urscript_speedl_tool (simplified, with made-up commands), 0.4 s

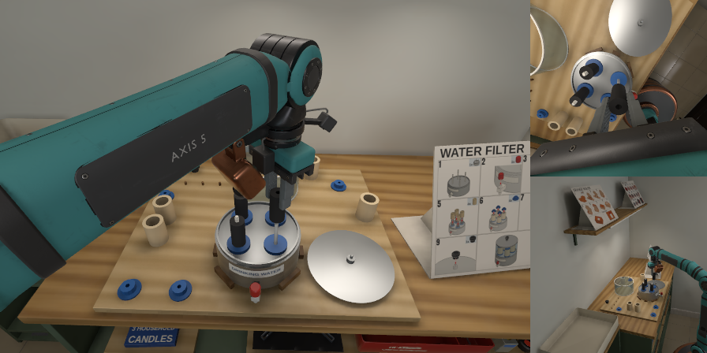R 25 337 380, 0 100 0, 62 0 -79, 29. Camera 573, 0 61 79, 100 -1 0

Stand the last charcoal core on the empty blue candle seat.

speedl(in_tool([0.000, -0.001, 0.003, 0.00, 0.00, 0.00]), a=5)
rq_move(212)
